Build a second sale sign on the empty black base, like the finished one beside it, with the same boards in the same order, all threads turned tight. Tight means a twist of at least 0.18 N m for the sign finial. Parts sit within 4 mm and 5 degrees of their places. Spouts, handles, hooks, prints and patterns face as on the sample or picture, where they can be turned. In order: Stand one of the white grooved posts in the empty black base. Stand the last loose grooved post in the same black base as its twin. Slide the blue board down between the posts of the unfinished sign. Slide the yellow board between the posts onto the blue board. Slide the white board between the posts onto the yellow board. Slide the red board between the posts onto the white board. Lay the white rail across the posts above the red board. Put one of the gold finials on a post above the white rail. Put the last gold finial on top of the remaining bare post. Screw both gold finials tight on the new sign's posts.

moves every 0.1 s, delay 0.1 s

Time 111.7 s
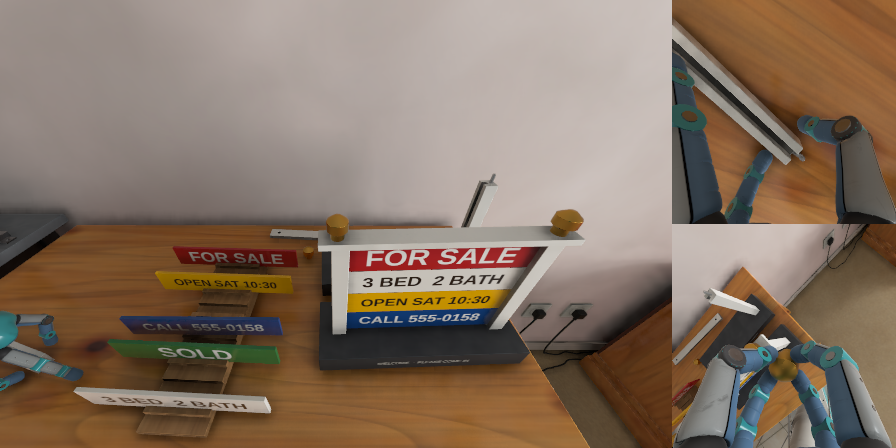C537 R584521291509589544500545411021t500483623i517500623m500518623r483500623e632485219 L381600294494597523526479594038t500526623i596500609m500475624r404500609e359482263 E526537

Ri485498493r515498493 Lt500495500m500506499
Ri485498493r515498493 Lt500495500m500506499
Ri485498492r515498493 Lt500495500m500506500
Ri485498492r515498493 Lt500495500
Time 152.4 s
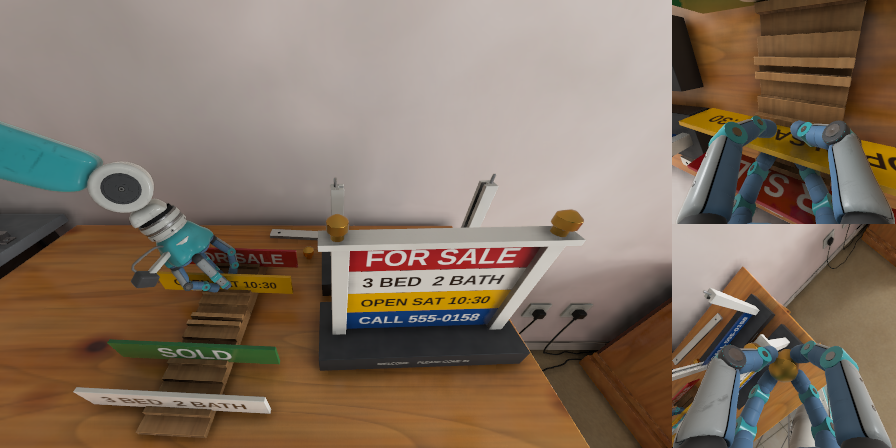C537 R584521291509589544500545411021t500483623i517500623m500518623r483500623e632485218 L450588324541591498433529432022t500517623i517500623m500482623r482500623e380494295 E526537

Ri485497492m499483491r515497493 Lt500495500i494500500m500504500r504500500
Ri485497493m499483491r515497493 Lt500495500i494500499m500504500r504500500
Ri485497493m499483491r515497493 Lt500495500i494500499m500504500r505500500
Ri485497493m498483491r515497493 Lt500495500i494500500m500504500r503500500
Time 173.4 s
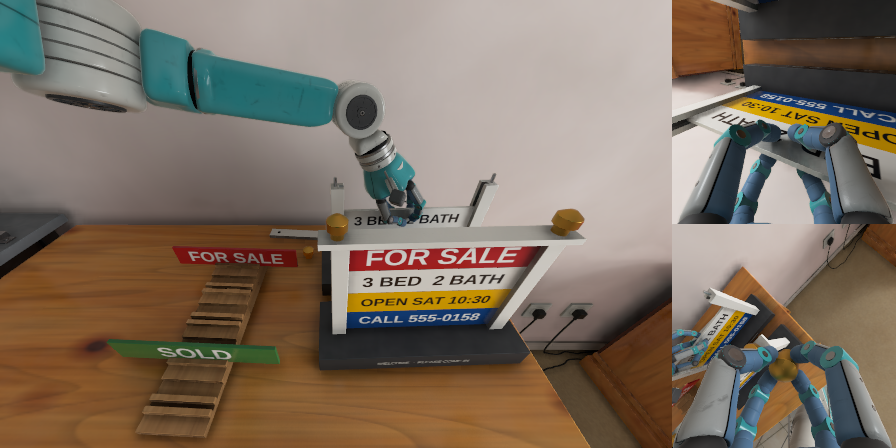C537 R584521291509589544500545410021t500483623i517500623m500518623r483500623e632485218 L537563341549587504443536426019t500516623i515500622m500484622r484500623e443501318 E526537

Ri485498492m498483491r515498493 Lt500501500
Ri485498492m498483491r515498493
Ri485498492m498483491r515498493
Ri485498493m498483491r515498493 L500496499e501496502
Ri485498493m498483491r515498493 L500491499
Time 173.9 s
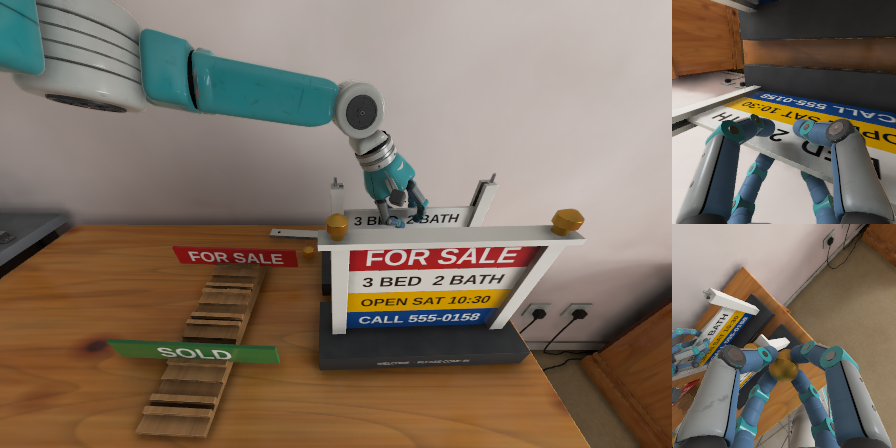C537 R584521291509589544500545411021t500483623i517500623m500518623r483500623e632485218 L537562341549587504443536426028t500520623i521500623m500479623r479500623e443501318 E526537

Ri485498493m498483491r515498493 L498484501
Ri485498492m498483491r515498493 L493475506
Ri485498492m498483491r515498493 L487467512
Ri485498492m498483491r515498493 L477464518500501501500
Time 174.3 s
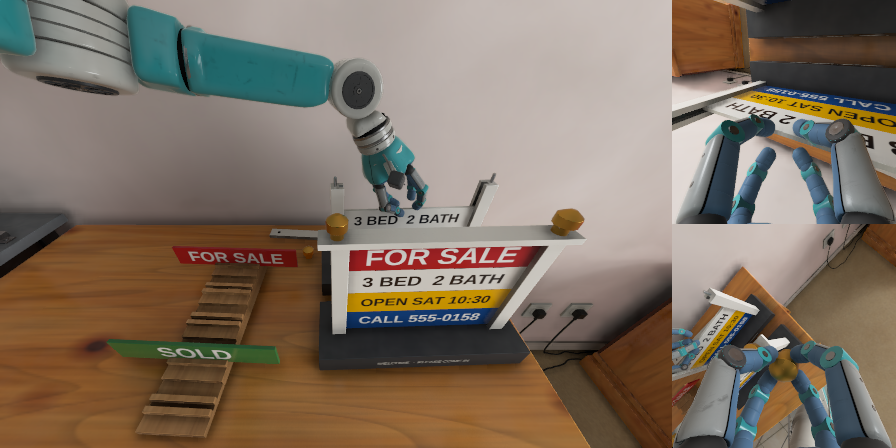C537 R584521291509589544500545411021t500483623i517500623m500518623r483500623e632485218 L535555343550587505443536426028t500520623i521500623m500479623r479500623e441497320 E526537

Ri485498493m498483491r515498493 L469465521500502502500
Ri485498493m498483491r515498493 L462468521499502502500
Ri485498493m498483491r515498493 L458471519
Ri485498492m498483491r515498493 L454477515500501502500e465482499
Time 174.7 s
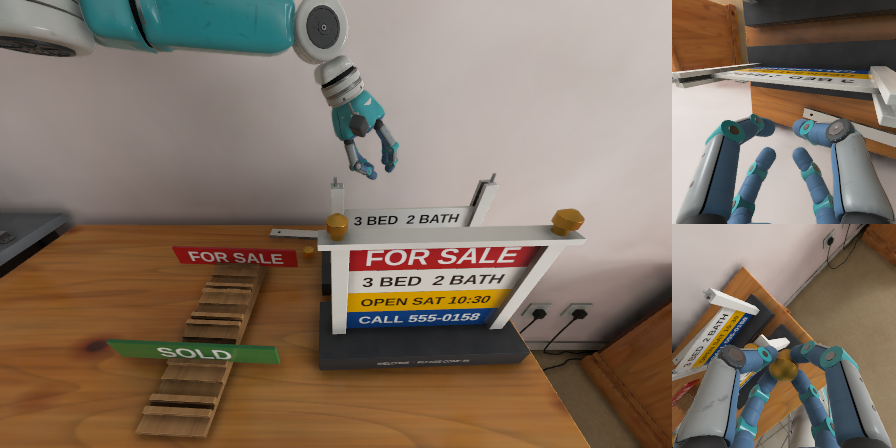C537 R584521291509589544500545411021t500483623i517500623m500518623r483500623e632485218 L521540352548588503441535427028t500520623i521500623m500479623r479500623e431489322 E526537

Ri485498492m498483491r515498493 L451483510500502502500e462483496
Ri485498492m498483491r515498493 L449489505500502502500
Ri485498493m498483491r515498493 L447496501499502502500
Ri485498493m498483491r515498493 L447502496
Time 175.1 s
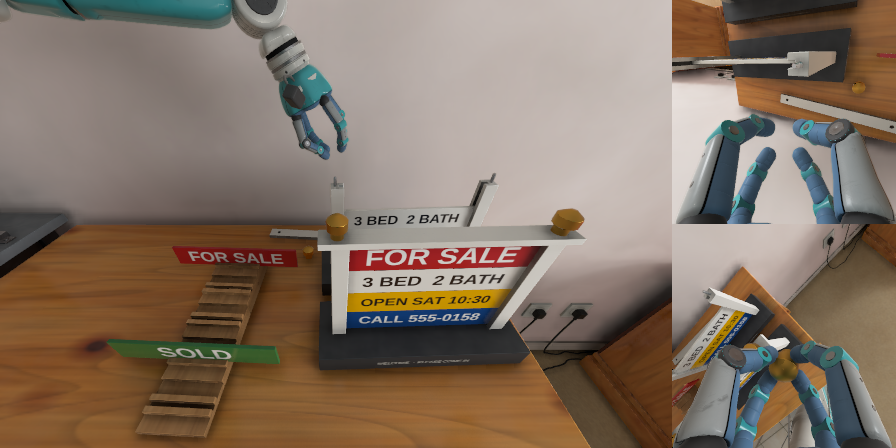C537 R584521291509589544500545410021t500483623i517500623m500518623r483500623e632485218 L500535355545589502438533429028t500520623i521500623m500479623r479500623e414482320 E526537

Ri485498493m498483491r515498493 L447508492500502501500
Ri485498492m498483491r515498493 L449513489500502502500
Ri485498492m498483491r515498493 L451516487499502502500
Ri485498492m498483491r515498493 L453520485
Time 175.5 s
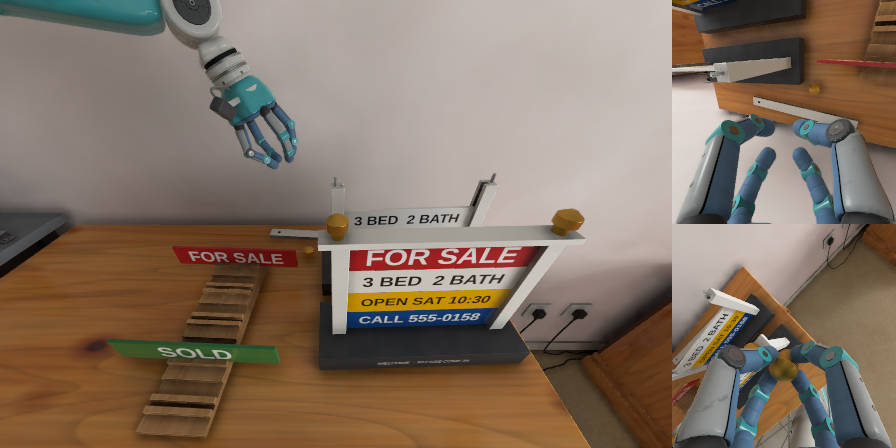C537 R584521291509589544500545411021t500483623i517500623m500518623r483500623e632485218 L475540352543590500435531430028t500520623i521500623m500479623r479500623e393479311 E526537

Ri485498493m498483491r515498493 L454523484500501502500
Ri485498493m498483491r515498493 L455525484500502502500
Ri485498493m498483491r515498493 L458527484
Ri485498492m498483491r515498493 L461531484499501501500e483496484
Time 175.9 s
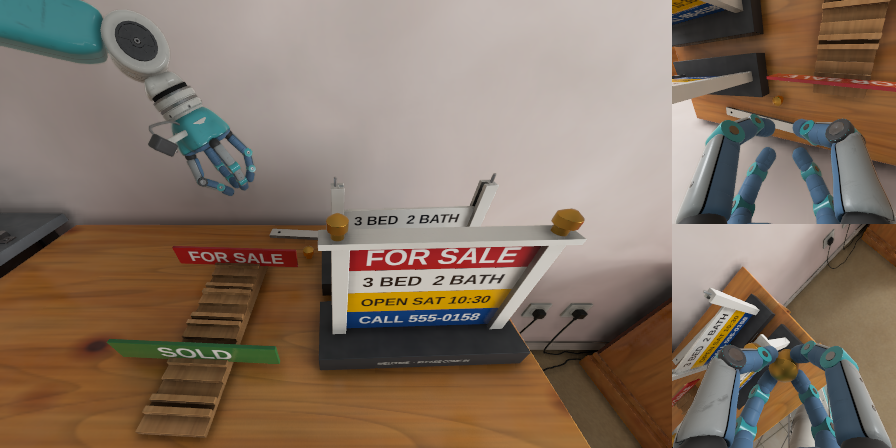C537 R584521291509589544500545411021t500483623i517500623m500518623r483500623e632485218 L455552345541591499433529432028t500520623i521500623m500479623r479500623e382477302 E526537

Ri485498492m498483491r515498493 L465534485e488502487
Ri485498492m498483491r515498493 L475536488e493510491
Ri485498493m498483491r515498493 L485536490
Ri485498493m498483491r515498493 L495527494
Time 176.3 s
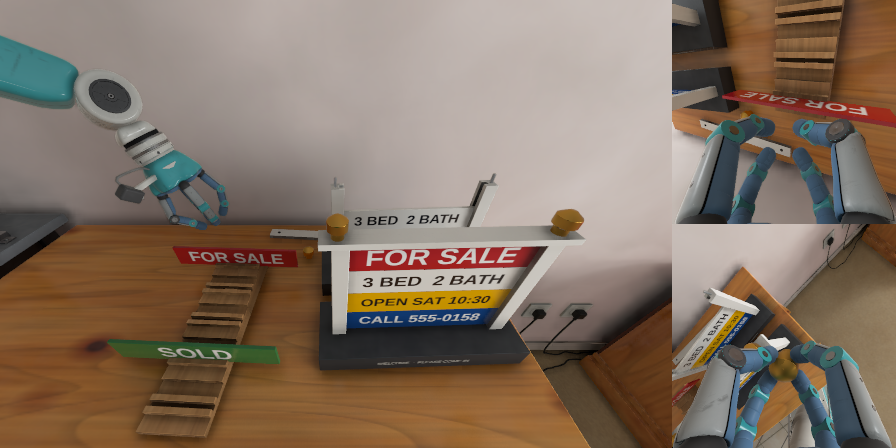C537 R584521291509589544500545410021t500483623i517500623m500518623r483500623e632485218 L444567340540591498433528432028t500520623i521500623m500479623r479500623e378481298 E526537

Ri485498493m498483491r515498493 L501516498
Ri485498492m498483491r515498493 L502507499
Ri485498492m498483491r515498493
Ri485498492m498483491r515498493
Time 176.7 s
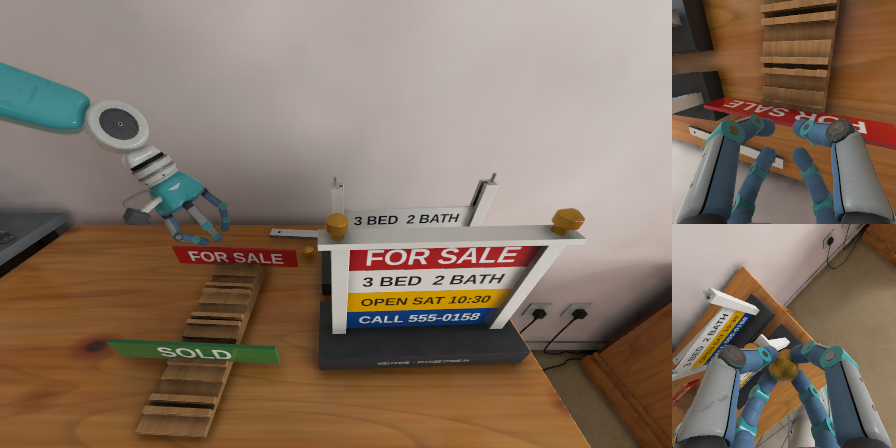C537 R584521291509589544500545411021t500483623i517500623m500518623r483500623e632485218 L444572339540592498433528432028t500520623i521500623m500479623r479500623e379484298 E526537

Ri485498493m498483491r515498493
Ri485498493m498483491r515498493 L501499500
Ri485498493m498483491r515498493 L503503500
Ri485498493m498483491r515498493 L505508500
Ri485498492m498483491r515498493 L508515499
Ri485498492m498483491r515498493 L510519499501500500500
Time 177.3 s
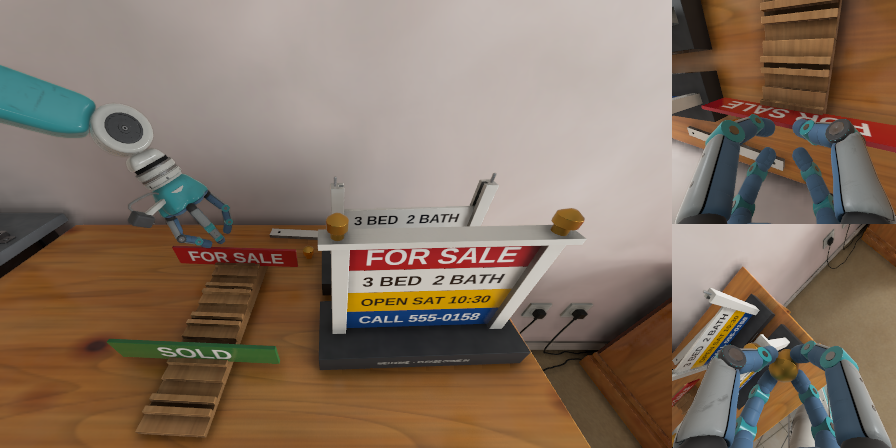C537 R584521291509589544500545411021t500483623i517500623m500518623r483500623e632485218 L446574340540592498433528432028t500520623i521500623m500479623r479500623e380486299 E526537

Ri485498492m498483491r515498493 L509518499
Ri485498493m498483491r515498493 L507515499
Ri485498493m497483491r515498493 L505511499
Ri485498493m497483491r515498493 L503507499
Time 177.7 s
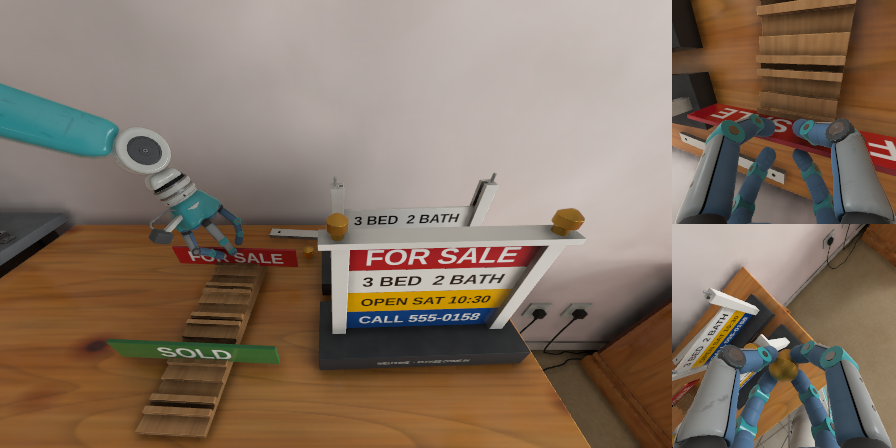C537 R584521291509589544500545411021t500483623i517500623m500518623r483500623e632485218 L450583339540591499433529432028t500520623i521500623m500479623r479500623e384493300 E526537

Ri485498493m497483491r515498493 L502504500
Ri485498493m497483491r515498493 L502503500
Ri485498492m497483491r515498493
Ri485498492m497483491r515498493
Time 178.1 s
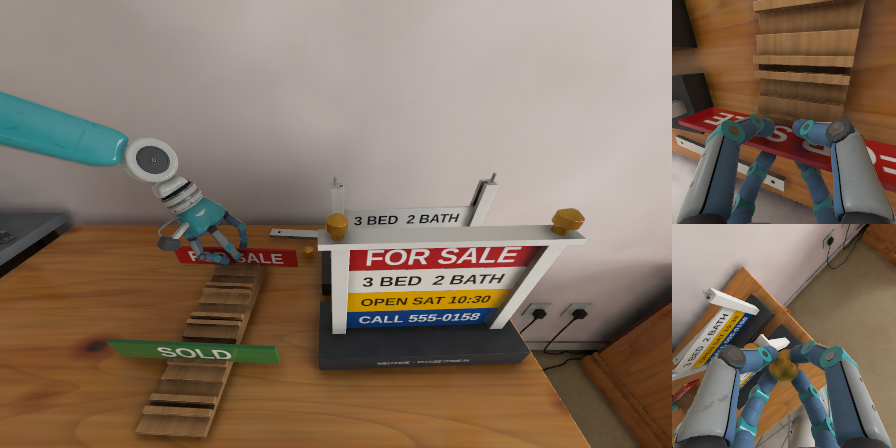C537 R584521291509589544500545411021t500483623i517500623m500518623r483500623e632485218 L451585340540592499433529432028t500520623i521500623m500479623r479500623e385495300 E526537

Ri485498493m497483491r515498493
Ri485498493m497483491r515498493
Ri485498493m497483491r515498493 Lt500496500i495500500m500505500r506500500
Ri485498493m497483491r515498493
Ri485498493m497483491r515498493 L500499499t500496500i495500500m500505500r506500499
Ri485498492m497483491r515498493 Lt500496500i495500500m500505500r506500499
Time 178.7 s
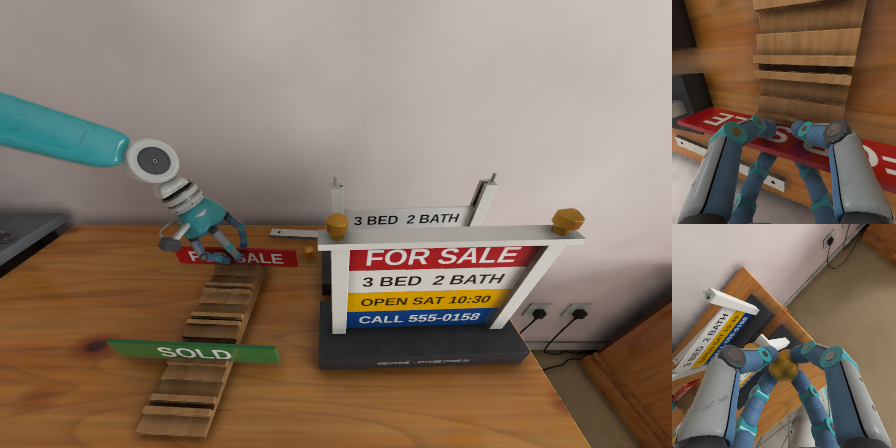C537 R584521291509589544500545411021t500483623i517500623m500518623r483500623e632485218 L451585340540592499433529432022t500518623i518500623m500482623r482500624e385495300 E526537

Ri485498492m497483491r515498493 Lt500496500i495500500m500505500r506500500
Ri485498492m497483491r515498493 Lt500496500i495500500m500505500
Ri485498493m497483491r515498493 Lt500496500i494500500m500505500r505500500
Ri485498493m497483491r515498493 Lt500495500i499500499m500506499r501500499
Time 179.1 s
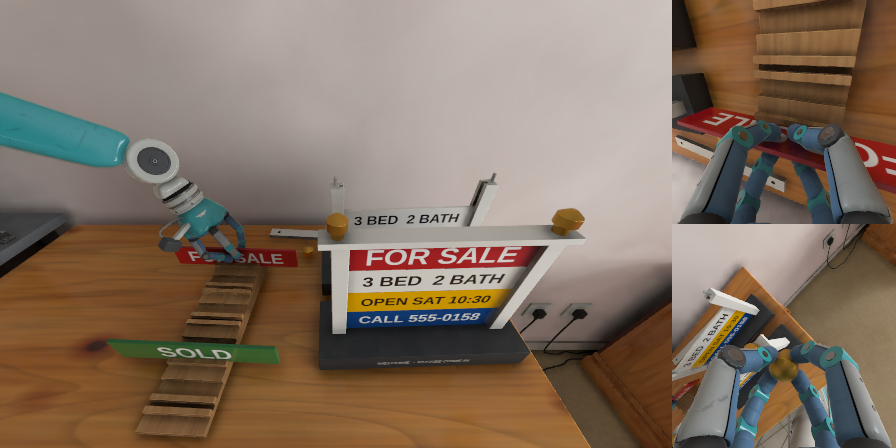C537 R584521291509589544500545411021t500483623i517500623m500518623r483500623e632485218 L451585340540592499433529432012t500513623i513500624m500488624r488500624e385495300 E526537

Ri485498493m497483491r515498493 Lt500496498i493500496m500507496r508500496
Ri485498493m497483491r515498493 Lt500491494i484500490m500516490r517500490
Ri485498492m497483491r515498493 Lt500485490i476500484m500523484r524500484
Ri485498492m497483491r515498493 Lt500485490r523500484
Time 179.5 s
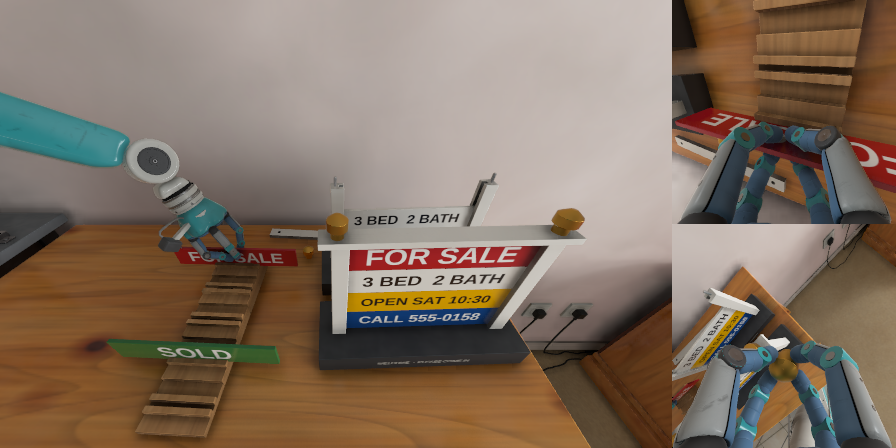C537 R584521291509589544500545411021t500483623i517500623m500518623r483500623e632485218 L451585340540592499433529432007t500510622i510500623m500491623r490500623e385495300 E526537

Ri485498492m497483491r515498493 L500497499
Ri485498493m497483491r515498493 L500493499
Ri485498493m497483491r515498493 L500488499
Ri485498493m497483491r515498493 L500483496
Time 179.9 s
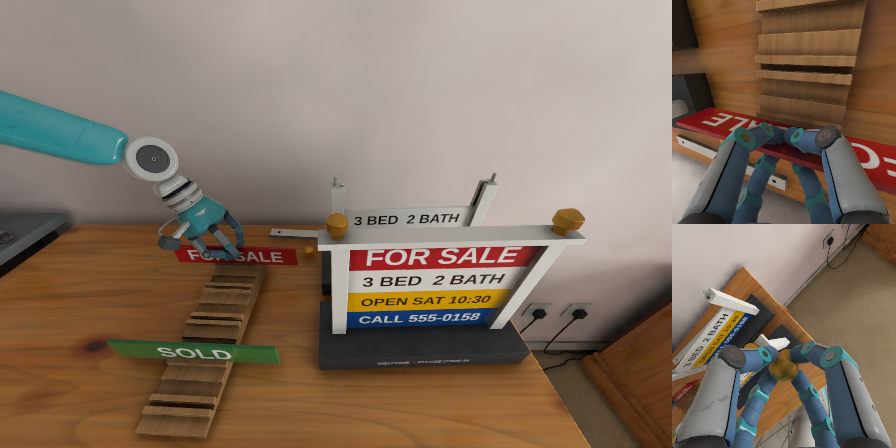C537 R584521291509589544500545410021t500483623i517500623m500518623r483500623e632485218 L451584340540592499433529432006t500510622i510500622m500491622r491500622e385494300 E526537

Ri485498493m497483491r515498493 L502478492
Ri485498493m497483491r515498493 L507471484
Ri485498492m497483491r515498493 L513464477
Ri485498492m497483491r515498493 L519459476
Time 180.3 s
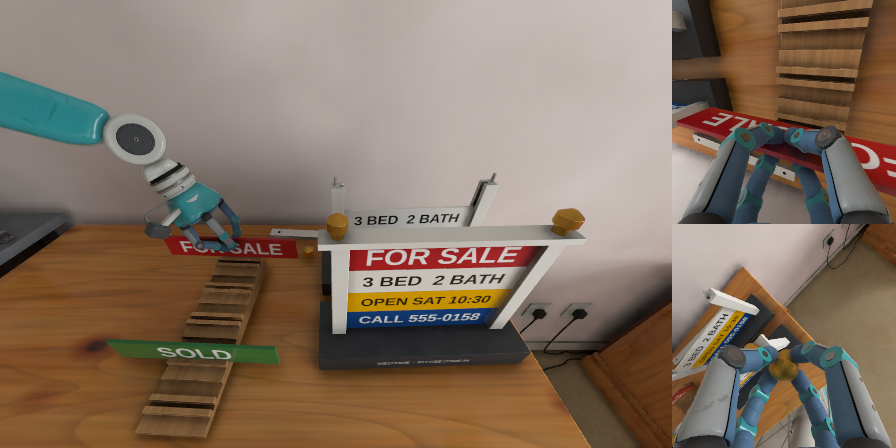C537 R584521291509589544500545410021t500483623i517500623m500518623r483500623e632485218 L454572333540592499433529432006t500510622i510500622m500491622r491500622e381485299 E526537

Ri485498492m497483491r515498493 L524457480
Ri485498493m497483491r515498493 L528457486e505483508
Ri485498493m497483491r515498493 L532457492
Ri485498493m497483491r515498493 L535459497500499499500
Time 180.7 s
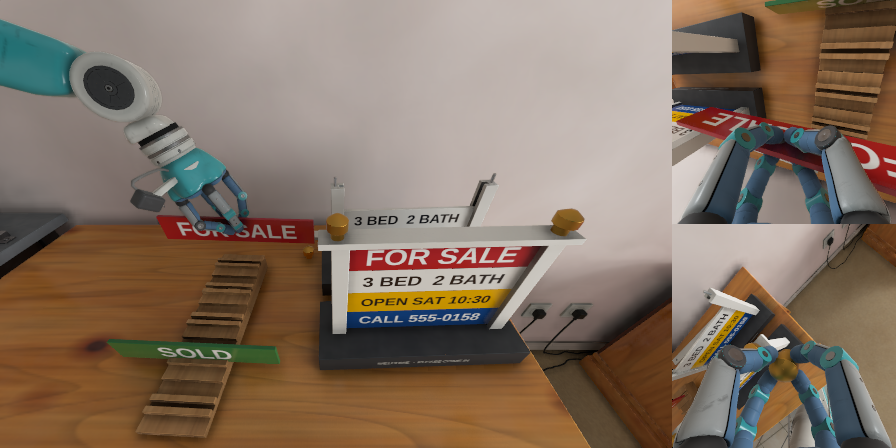C537 R584521291509589544500545411021t500483623i517500623m500518623r483500623e632485218 L466554327540592499433529432006t500510622i510500622m500491622r491500622e382478302 E526537

Ri485498493m497483491r515498493 L538461500500498499500
Ri485498492m497483490r515498493 L539464503499498500500
Ri485498492m497483490r515498493 L542467507
Ri485498492m497483491r515498493 L543470510500499500500
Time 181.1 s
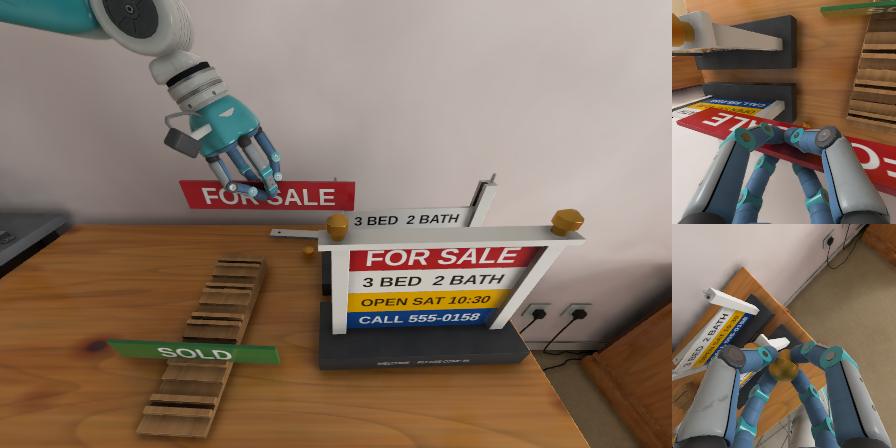C537 R584521291509589544500545411021t500483623i517500623m500518623r483500623e632485218 L481540328541591500434529430006t500510622i510500622m500491622r491500622e389478308 E526537

Ri485498492m497483491r515498493 L545472511501498500500
Ri485498492m497483491r515498493 L546476512501498500500
Ri485498492m497483491r515498493 L547480513500498500500
Ri485498492m497483491r515498493 L549484514500498500500
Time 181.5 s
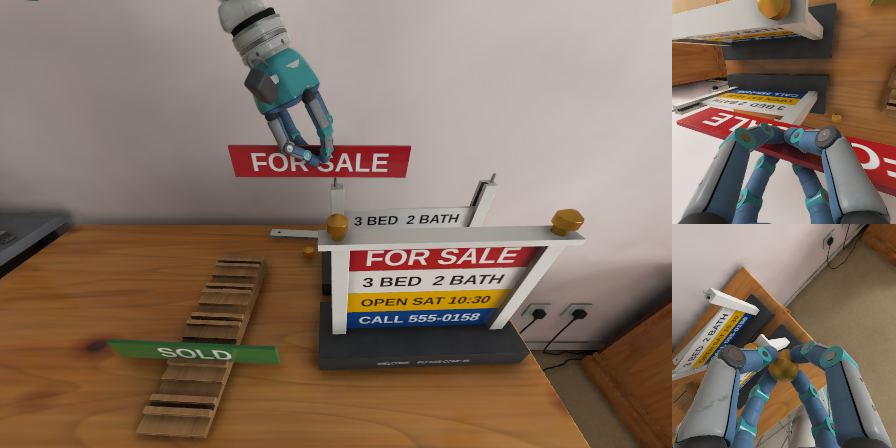C537 R584521291509589544500545411021t500483623i517500622m500518622r483500623e632485218 L501529333540591501436529429006t500510622i510500622m500491622r491500622e405480318 E526537

Ri485498493m497483492r515498493 L550487514e549498514
Ri485498493m497483492r515498493 L550492513501498500500
Ri485498493m497483492r515498493 L550498511
Ri485498492m497483491r515498493 L546505508
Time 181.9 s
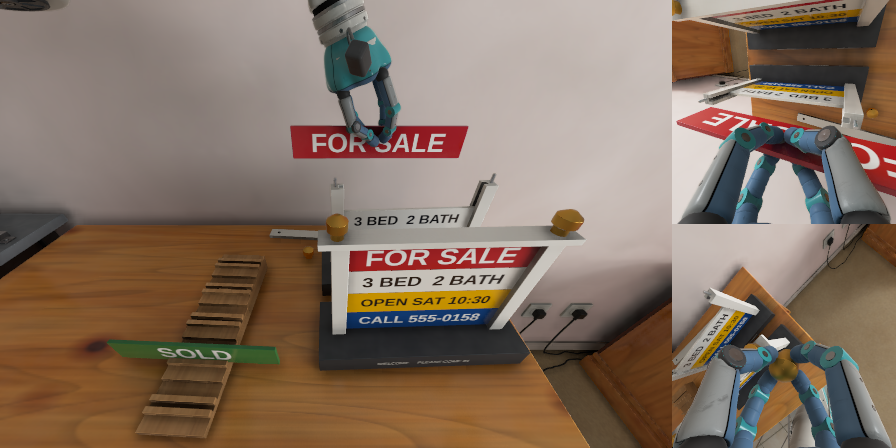C537 R584521291509589544500545411021t500483623i517500623m500518623r483500623e632485218 L525525340540592502438528427006t500510622i510500622m500491622r491500622e433480324 E526537

Ri485498492m497483491r515498493 L539509505500499499500
Ri485498492m497483491r515498493 L525510502
Ri485498493m497483491r515498493 L512508500
Ri485498493m497483491r515498493 L504504499
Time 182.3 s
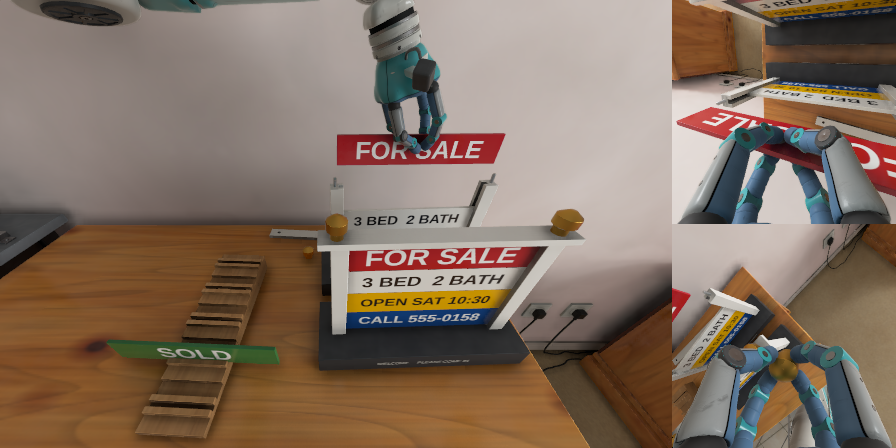C537 R584521291509589544500545410021t500483623i517500623m500518623r483500623e632485218 L537529341540591502439528426006t500510622i510500622m500491622r491500622e444482324 E526537

Ri485498493m497483491r515498493
Ri485498492m497483491r515498493 L499499499501500500500
Ri485498492m497483491r515498493 L499499499
Ri485498492m497483491r515498493
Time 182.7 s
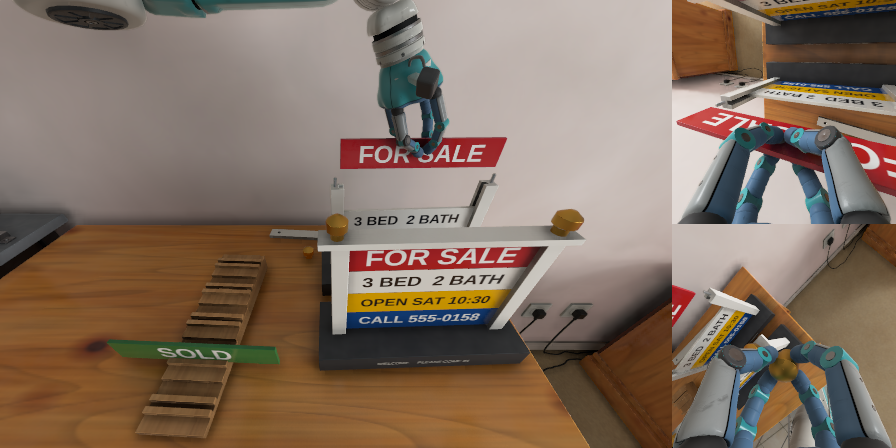C537 R584521291509589544500545411021t500483623i517500623m500518623r483500623e632485218 L538530341541591503439529426006t500510622i510500622m500491622r491500622e445483323 E526537

Ri485498493m497483491r515498493 L499499499
Ri485498493m497483491r515498493 L499503499
Ri485498493m497483491r515498493 L499507499500499500500
Ri485498492m497483491r515498493 L500511499
Ri485498492m497483491r515498493 L500512499501499499500
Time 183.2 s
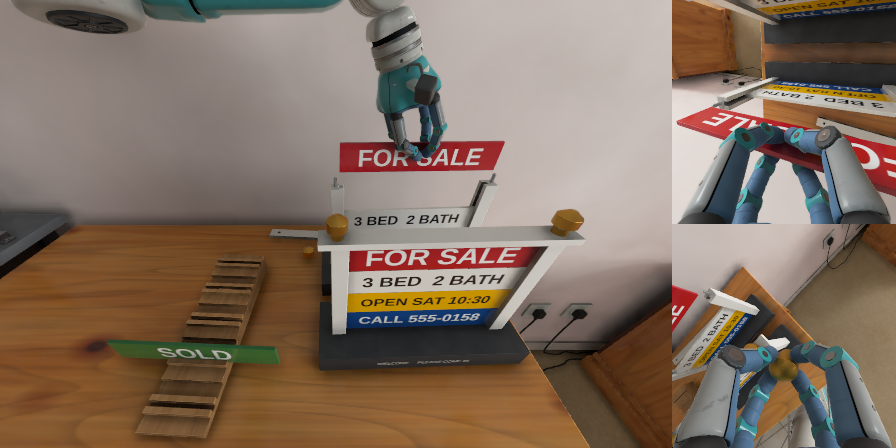C537 R584521291509589544500545410021t500483623i517500623m500518623r483500623e632485218 L537533341540591503439529426006t500510622i510500622m500491622r491500622e445485323 E526537

Ri485498492m497483491r515498493 L499511499
Ri485498493m497483491r515498493 L499509499500500500500
Ri485498493m497483491r515498493 L500507499
Ri485498493m497483491r515498493 L500508499
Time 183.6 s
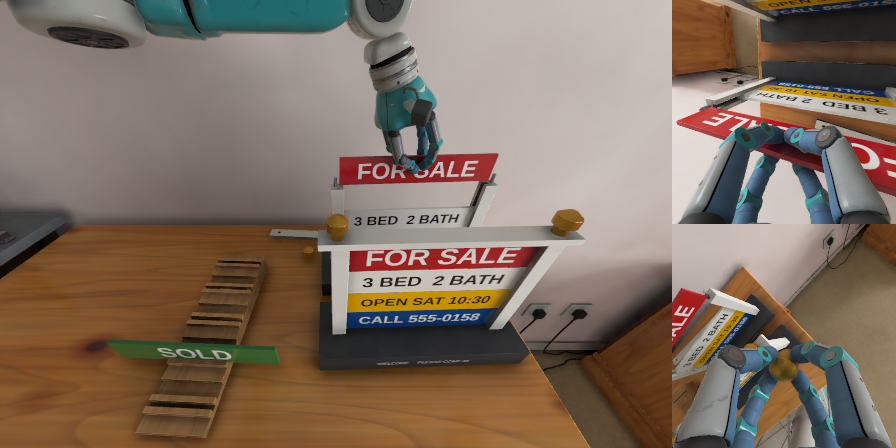C537 R584521291509589544500545410021t500483623i517500623m500518623r483500623e632485218 L537538341541591503440530426006t500510622i510500622m500491622r491500622e445487322 E526537

Ri485498492m497483491r515498493 L499513499
Ri485498492m497483491r515498493 L499517499
Ri485498492m497483491r515498493 L500518499
Ri485498493m497483491r515498493 L500516499
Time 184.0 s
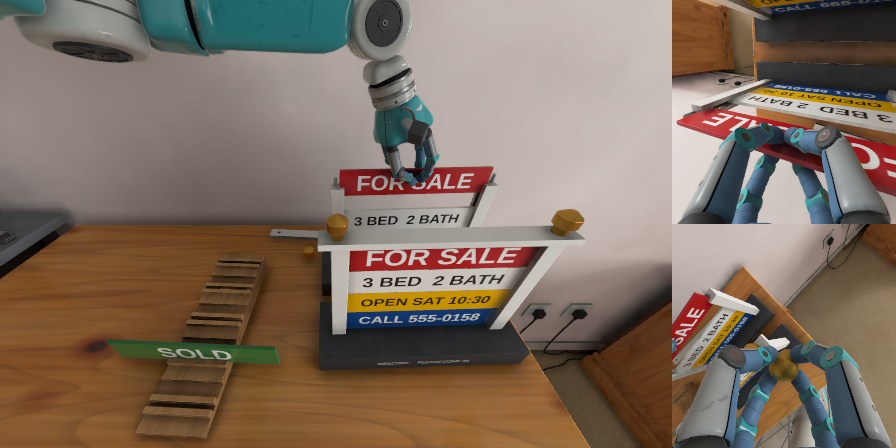C537 R584521291509589544500545411021t500483623i517500623m500518623r483500623e632485218 L537544341541591503440530426006t500510622i510500622m500491622r491500622e445490322 E526537

Ri485498493m497483491r515498493 L500512499
Ri485498493m497483491r515498493 L499507499
Ri485498492m497483491r515498493 L499503499
Ri485498492m497483491r515498493 L499502499e500498501
